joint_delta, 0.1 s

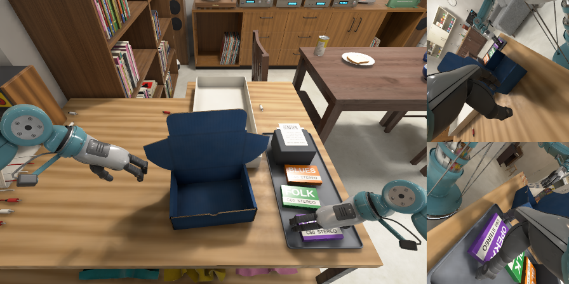R joints 6 48 -13 102 82 -70 -86, 377 -290 15, 21 1 -98, -5 100 0, 96, tips 15 -21 118, 21 114 119, 4 115 120. L joints 43 55 -38 110 87 -72 -52, 441 222 162, 18 1 -98, -6 100 0, 60, tips 16 -10 125, 21 -84 125, 4 -84 125. Torso joints 341. Base. Head 0 46. Camera 137 0 598, 70 0 -72, 0 -100 0

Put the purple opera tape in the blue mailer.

Rt500505503i500493504m500491505 L500500500500500500500501t500500500i500500500m500499500 B500500500 E500500
